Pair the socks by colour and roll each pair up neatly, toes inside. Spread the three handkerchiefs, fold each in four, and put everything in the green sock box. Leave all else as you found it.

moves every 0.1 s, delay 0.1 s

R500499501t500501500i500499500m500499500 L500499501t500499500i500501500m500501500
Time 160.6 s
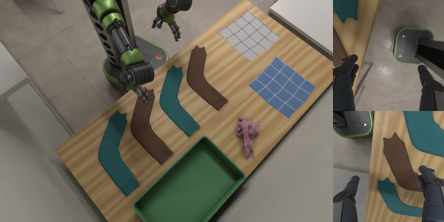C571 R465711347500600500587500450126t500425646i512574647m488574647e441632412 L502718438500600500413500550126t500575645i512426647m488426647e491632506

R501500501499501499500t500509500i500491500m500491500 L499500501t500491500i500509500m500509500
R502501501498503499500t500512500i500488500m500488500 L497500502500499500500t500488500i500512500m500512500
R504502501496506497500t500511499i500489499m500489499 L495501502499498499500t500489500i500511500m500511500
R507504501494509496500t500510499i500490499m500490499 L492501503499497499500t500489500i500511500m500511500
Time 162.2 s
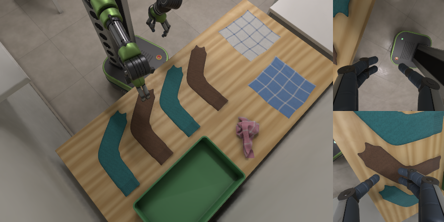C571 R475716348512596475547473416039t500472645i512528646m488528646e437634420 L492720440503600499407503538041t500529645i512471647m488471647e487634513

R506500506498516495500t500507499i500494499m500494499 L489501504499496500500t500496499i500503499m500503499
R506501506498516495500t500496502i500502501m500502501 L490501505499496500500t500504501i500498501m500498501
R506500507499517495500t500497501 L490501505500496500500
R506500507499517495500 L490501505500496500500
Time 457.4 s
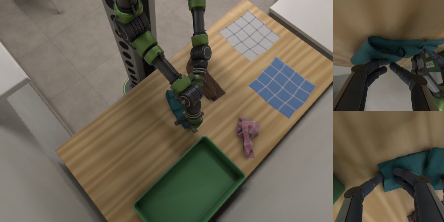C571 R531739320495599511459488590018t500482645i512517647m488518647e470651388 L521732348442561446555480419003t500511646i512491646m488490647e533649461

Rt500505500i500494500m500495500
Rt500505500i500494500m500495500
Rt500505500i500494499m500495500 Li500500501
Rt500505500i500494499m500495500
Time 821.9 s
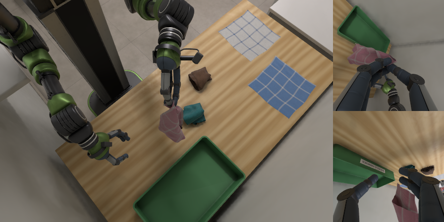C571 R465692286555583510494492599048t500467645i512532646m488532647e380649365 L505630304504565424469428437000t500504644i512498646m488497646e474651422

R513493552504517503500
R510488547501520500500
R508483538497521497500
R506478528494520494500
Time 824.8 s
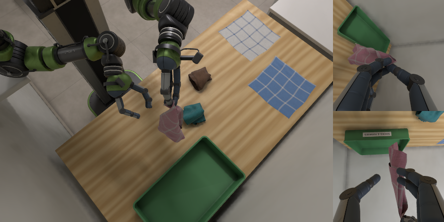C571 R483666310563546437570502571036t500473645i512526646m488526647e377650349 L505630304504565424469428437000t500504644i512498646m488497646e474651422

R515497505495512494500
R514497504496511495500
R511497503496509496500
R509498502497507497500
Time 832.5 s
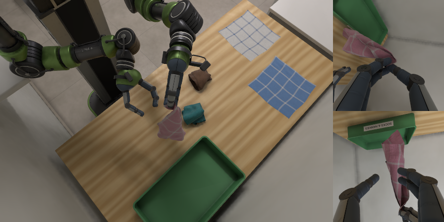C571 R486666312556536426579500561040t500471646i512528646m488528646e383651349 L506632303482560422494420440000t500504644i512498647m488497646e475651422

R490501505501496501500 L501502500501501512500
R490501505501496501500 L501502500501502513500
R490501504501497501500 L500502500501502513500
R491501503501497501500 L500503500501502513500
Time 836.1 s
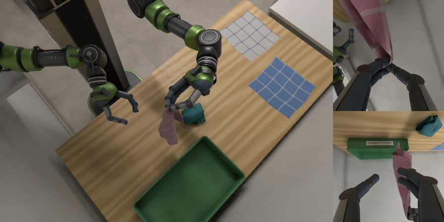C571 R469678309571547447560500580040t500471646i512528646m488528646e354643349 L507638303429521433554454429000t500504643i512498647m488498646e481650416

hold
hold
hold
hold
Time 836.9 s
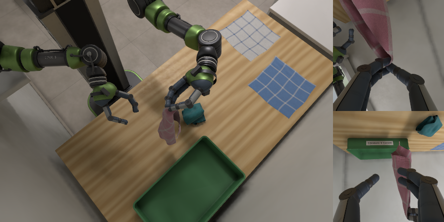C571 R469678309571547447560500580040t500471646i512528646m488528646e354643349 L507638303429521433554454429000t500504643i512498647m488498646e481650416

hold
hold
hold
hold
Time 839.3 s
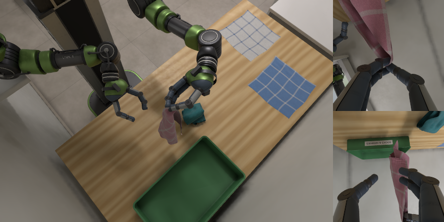C571 R477682314566543438569500573046t500468646i512531647m488531646e366647346 L507638303429521433554454429000t500504643i512498647m488498646e481650416

R523509509497509498500
R524509508498509498500
R524510507498509498500
R525509505498508498500
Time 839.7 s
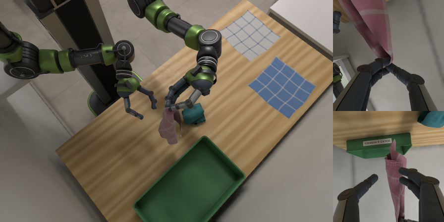C571 R486686316559538429577500564046t500468646i512531647m488531646e384651349 L507638303429521433554454429000t500504643i512498647m488498646e481650416

R524509503498507498500
R523507502498507498500
R519506501499506499500
R515504501499505499500
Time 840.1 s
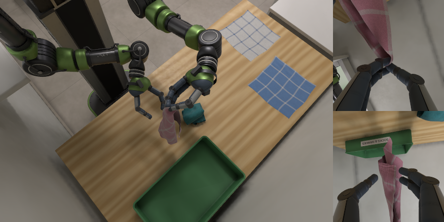C571 R494689317553535423582500557046t500468646i512531647m488531646e397651352 L507638303429521433554454429000t500504643i512498647m488498646e481650416

hold
R503501500
hold
hold
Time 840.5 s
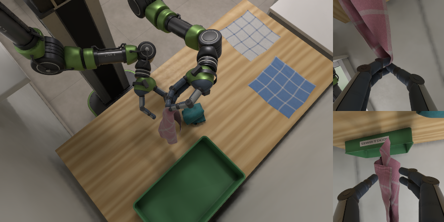C571 R497690317551534421584500555046t500468646i512531647m488531646e401650353 L507638303429521433554454429000t500504643i512498647m488498646e481650416

R499499501
hold
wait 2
L499499500500499500500
L498499501499498500500
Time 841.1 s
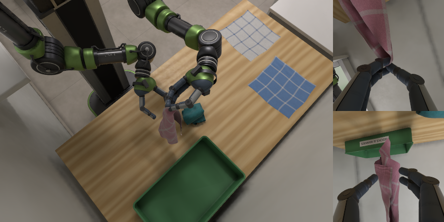C571 R497690317551534421584500555046t500468646i512531647m488531646e401650353 L507638303429521433554454429000t500504643i512498647m488498646e481650416

L498499501498496501500
L498500501498494502500
L498500501498493502500
L498500501498492502500
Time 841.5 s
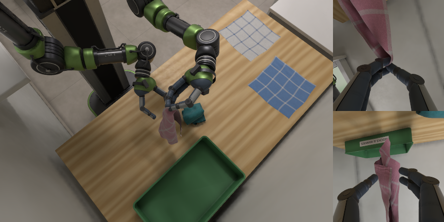C571 R497690317551534421584500555046t500468646i512531647m488531646e401650353 L507638303431519430557454432000t500504643i512498647m488498646e479650418

L498499501497491502500
L498499501497491502500
L498500501497491502500
L498500501497492501500
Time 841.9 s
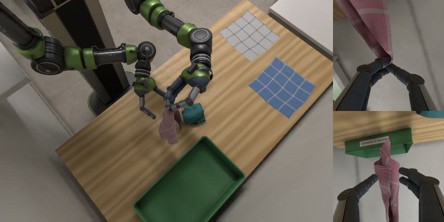C571 R497690317551534421584500555046t500468646i512531647m488531646e401650353 L507638303439515422565453440000t500504643i512498647m488498646e474651423

L498500501497492501500
L498499501497492502500
L498500501498491502500
L498499501498491502500
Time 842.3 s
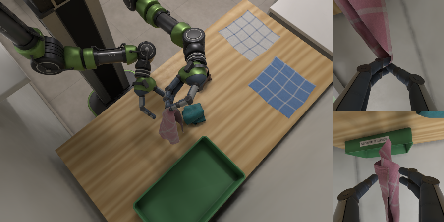C571 R497690317551534421584500555046t500468646i512531647m488531646e401650353 L507638303447511416571453448000t500503643i512498647m488498646e471651427

L498500501498492502500
L498500501497493502500
L498500501498494501500
L499500501498495501500
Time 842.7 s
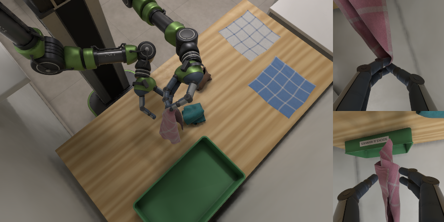C571 R497690317551534421584500555046t500468646i512531647m488531646e401650353 L507638303454509412576453456000t500503643i512498647m488498646e469651430

hold
hold
L499499500500499500500
hold
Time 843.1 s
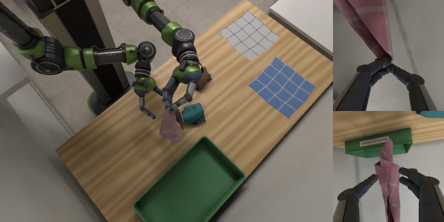C571 R497690317551534421584500555046t500468646i512531647m488531646e401650353 L507638303458507410579453460000t500503643i512498647m488498646e468651432

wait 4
L498499501
hold
hold
R500500498
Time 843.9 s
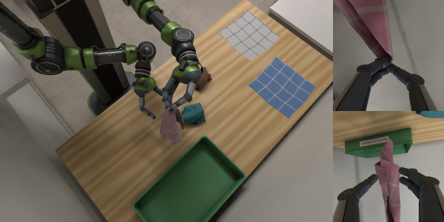C571 R497690317551534421584500555046t500468646i512531647m488531646e401650353 L507638303458507409579453460000t500503643i512498647m488498646e468651432

R502500495
R503501492
R503501489
R502501487
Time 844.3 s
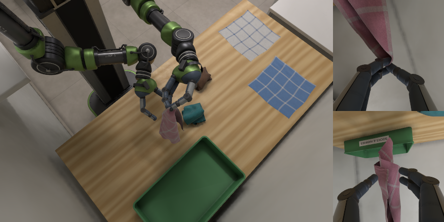C571 R498690315551534421584500555046t500468646i512531647m488531646e401650353 L507638303458507409579453460000t500503643i512498647m488498646e468651432

R501500486
R499500487
R497500487
R495500486
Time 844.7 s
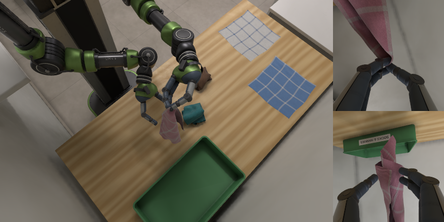C571 R498690310551534421584500555046t500468646i512531647m488531646e401650352 L507638303458507409579453460000t500503643i512498647m488498646e468651432

R494500485
R493500485
R493500486
R494500487
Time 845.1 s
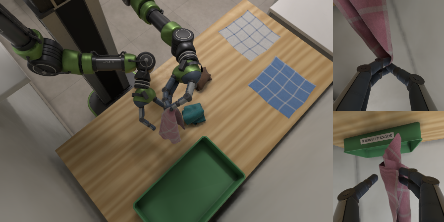C571 R496691305551535421584500555046t500468646i512531647m488531646e399651351 L507638303458507409579453460000t500503643i512498647m488498646e468651432

R494500488
R495500490
R495500492
hold
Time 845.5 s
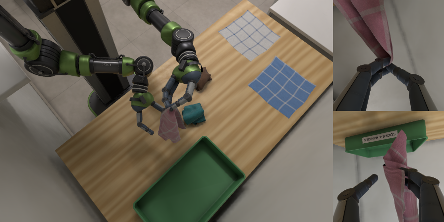C571 R495691301552534422584500555046t500468646i512531647m488531646e397651351 L507638303458507409579453460000t500503643i512498647m488498646e468651432

hold
R499499500
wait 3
R500499501t500506500i500495500m500495500
R501499501
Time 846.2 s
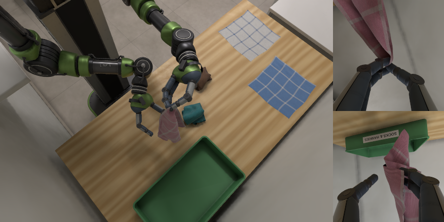C571 R494691300551534421584500555046t500468646i512531647m488531646e397651351 L507638303458507409579453460000t500503643i512498647m488498646e468651432

R501499502t500506500i500495500
R501499502t500506500i500495500m500495500
Rt500506500i500495500
R500499501t500506500i500495500m500496500
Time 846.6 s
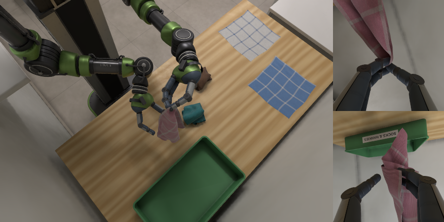C571 R495691301551534421584500555031t500476646i512524646m488525646e397651351 L507638303458507409579453460000t500503643i512498647m488498646e468651432

R500499501t500506500i500495500m500496500
Rt500506500i500495500m500496500
R500500501t500506499i500495500m500496500
R500500502t500506499i500495500m500496500
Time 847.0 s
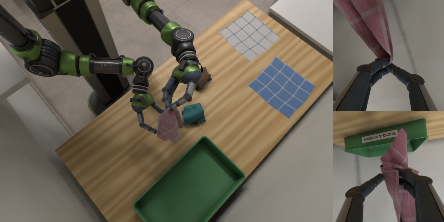C571 R495691301551534421584500555018t500484646i512518647m488520646e398651351 L507638303458507409579453460000t500503643i512498647m488498646e468651432

Rt500505500i500495500m500496500
R501499502t500504500i500495500m500496500
Rt500504500i500495500m500496500
R502499502t500505500i500495500m500496500
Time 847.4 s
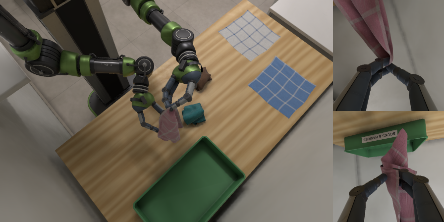C571 R495691301551534421584500555009t500489645i512513647m488516646e398651351 L507638303458507409579453460000t500503643i512498647m488498646e468651432

R502500502i500495500m500496500
R503500503t500505500i500495500m500496500
R503499503t500505500i500495500m500495500
R502499503t500505500i500495500m500495500
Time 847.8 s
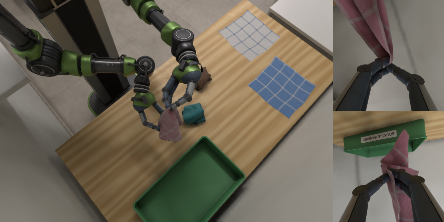C571 R497691302551534421584500555000t500495646i512507647m488511646e399651351 L507638303458507409579453460000t500503643i512498647m488498646e468651432

R501499502i500494499m500495500
Ri500493499m500495500
Rt500503499m500494500
Rm500494499
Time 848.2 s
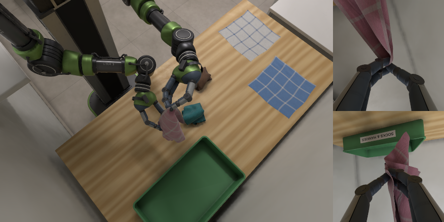C571 R497691302551534421584500555000t500495647i512506648m488507647e400651351 L507638303458507409579453460000t500503643i512498647m488498646e468651432

Rt500505498i500495498m500498499
Rt500514493i500488494m500491495
Rt500523487i500481490m500484492
Rt500528482i500476487m500479489
